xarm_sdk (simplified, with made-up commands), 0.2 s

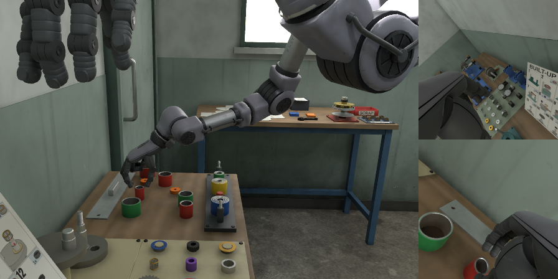R 443 -496 55, 3 -1 -100, 92 -40 3, 35, tips 15 23 124, 23 73 125, 5 73 125, -11 40 66, -27 38 59. L 679 185 465, 0 0 -100, -65 -76 0, 96, tips 15 12 123, 26 -105 124, 5 -106 125, -16 -106 122, -40 -102 103. Base. Camera 731 492 484, -45 -85 -27, -88 47 2
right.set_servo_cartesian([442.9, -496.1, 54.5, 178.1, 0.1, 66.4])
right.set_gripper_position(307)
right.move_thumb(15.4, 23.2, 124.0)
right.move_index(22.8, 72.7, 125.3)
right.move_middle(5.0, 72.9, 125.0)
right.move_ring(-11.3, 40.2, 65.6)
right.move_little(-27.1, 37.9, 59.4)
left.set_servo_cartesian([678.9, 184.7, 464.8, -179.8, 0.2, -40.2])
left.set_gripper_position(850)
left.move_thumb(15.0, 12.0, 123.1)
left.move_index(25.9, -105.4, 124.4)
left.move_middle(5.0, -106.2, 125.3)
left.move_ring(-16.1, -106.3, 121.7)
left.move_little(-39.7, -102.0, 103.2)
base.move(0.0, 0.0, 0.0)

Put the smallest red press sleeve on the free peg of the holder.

right.set_servo_cartesian([442.9, -496.1, 40.6, 178.0, 0.3, 66.4])
right.set_gripper_position(244)
right.move_thumb(15.4, 30.2, 123.0)
right.move_index(22.8, 67.7, 124.3)
right.move_middle(5.0, 68.9, 124.0)
right.move_ring(-11.3, 40.2, 64.6)
right.move_little(-27.1, 37.8, 58.8)
left.set_servo_cartesian([679.1, 184.5, 464.9, -179.8, 0.1, -40.3])
